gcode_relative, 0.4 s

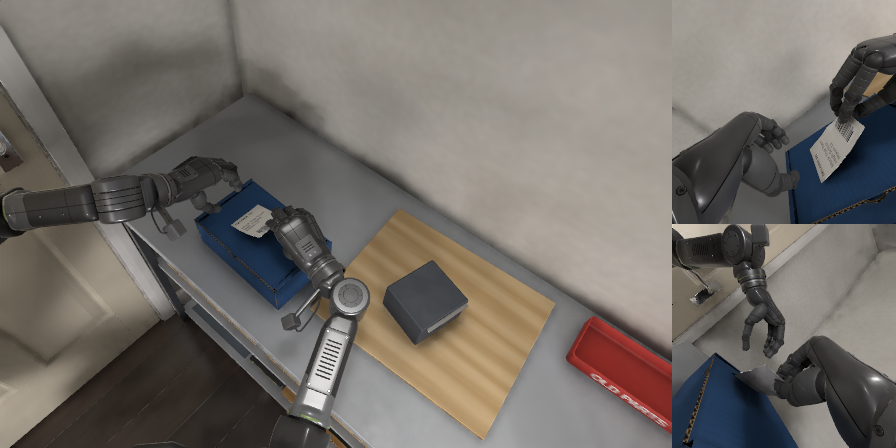R 636 81 140, 26 82 -50, 0 52 85, 0, tips 15 40 124, 21 51 126, 4 51 125, -13 47 121, -27 49 110. L 613 193 157, 41 -1 -91, -91 3 -41, 42, tips 15 -19 124, 21 -75 125, 4 -75 125, -12 -76 122, -28 -77 110. Base. Camera 311 -314 856, 46 35 -81, 65 -76 4

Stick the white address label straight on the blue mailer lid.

T1 G91 G1 X-0.2 Y-3.8 Z-18.3 A-7.6 B0.1 C0.0 S0.0
T2 G91 G1 X0.0 Y0.0 Z0.0 A0.0 B0.0 C0.0 S41.8
